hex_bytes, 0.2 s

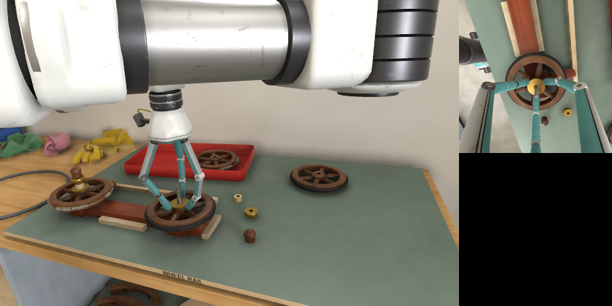R -124 336 562, -1 100 0, 88 0 47, 33, tips 0 -23 199, 21 12 199, -19 12 199. Base. Camera 415, -2 38 92, 100 6 0

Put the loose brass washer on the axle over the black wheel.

8008008007FF80081DD168007B281988D84082777F833826800800800
